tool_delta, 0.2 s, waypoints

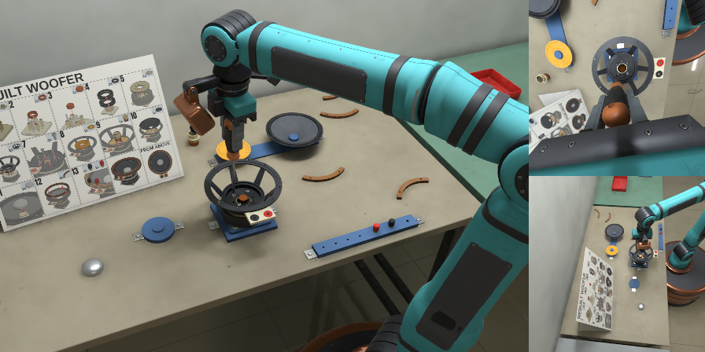R -47 678 884, -1 100 1, 52 2 -85, 33. Camera 901, 2 66 75, 100 -3 0

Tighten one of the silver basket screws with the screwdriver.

R500502499499499437490
